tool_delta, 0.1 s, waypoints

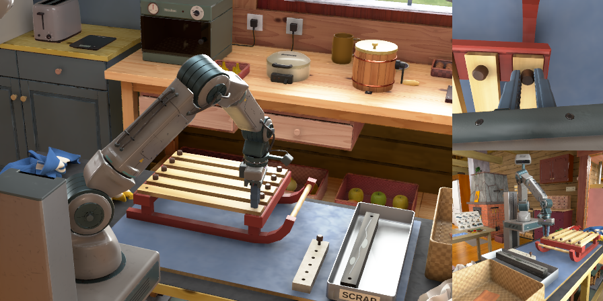R 92 974 1764, 1 100 0, -21 0 -98, 16. Base. Camera 1117, 0 42 91, 100 -1 0

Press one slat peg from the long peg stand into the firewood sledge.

R500500513500500476484 B500500500
